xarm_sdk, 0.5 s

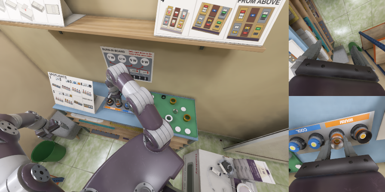R 530 -217 78, -1 0 -100, 83 56 0, 42. L 536 229 129, 0 0 -100, 0 100 0, 94. Base. Head -42 53. Camera -1 -50 817, 45 -41 -80, -67 -74 0
right.set_servo_cartesian([530.0, -217.4, 78.2, -179.8, -0.3, 124.3])
right.set_gripper_position(377)
left.set_servo_cartesian([536.3, 229.0, 129.4, 180.0, -0.1, -180.0])
left.set_gripper_position(850)
base.move(0.0, 0.0, 0.0)
head.move(-42.3, 52.8)

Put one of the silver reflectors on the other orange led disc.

right.set_servo_cartesian([530.8, -218.9, 70.6, -179.8, -0.3, 124.3])
right.set_gripper_position(324)
left.set_servo_cartesian([536.4, 229.0, 129.3, 180.0, -0.1, -180.0])
base.move(0.1, 0.0, 0.0)
head.move(-42.1, 52.7)
